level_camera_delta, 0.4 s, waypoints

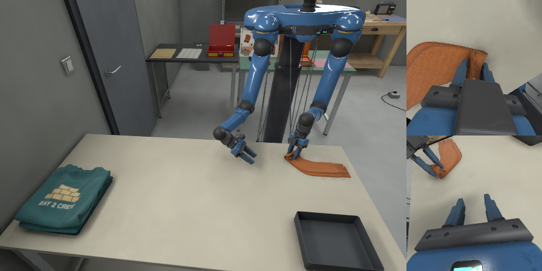R 244 851 873, 78 53 -33, -39 0 -92, 45. L 482 884 927, -18 97 -18, -50 7 86, 34. Base. Camera 907, -2 62 79, 100 3 0

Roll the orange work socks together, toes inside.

R500500499 L498500506501499500479 B500500500
